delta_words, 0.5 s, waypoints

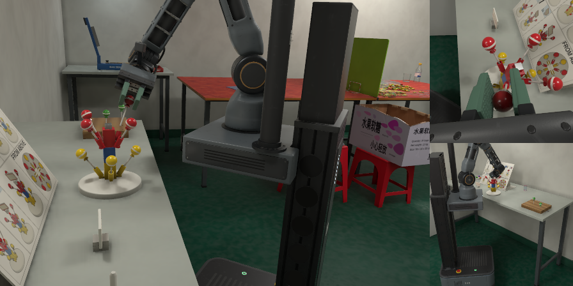R -210 178 907, -3 50 -86, -93 -34 -16, 25. Base. Camera 394, 1 30 95, 100 -5 0

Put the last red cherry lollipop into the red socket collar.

R left 1 down 4 near 1 tipaway 1 close 2 B500500500
